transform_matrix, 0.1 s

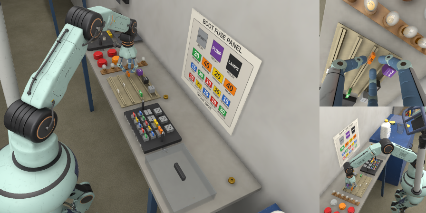R 465 393 945, 1 0 -100, 100 -1 1, 30, tips 0 -23 146, 20 11 146, -20 12 147. Base. Camera 61 -675 1753, 37 63 -69, 89 -44 7
matrix: 0.015 1.000 0.011 0.465 1.000 -0.015 0.003 0.393 0.004 0.011 -1.000 0.945; gripper: 0.030; thumb: 0.000 -0.023 0.146; index: 0.020 0.011 0.146; middle: -0.020 0.012 0.147
base: 0.000 0.000 0.000

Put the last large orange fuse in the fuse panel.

matrix: 0.014 1.000 0.012 0.465 1.000 -0.014 0.004 0.393 0.004 0.012 -1.000 0.939; thumb: 0.000 -0.024 0.146; index: 0.019 0.012 0.146; middle: -0.020 0.012 0.146
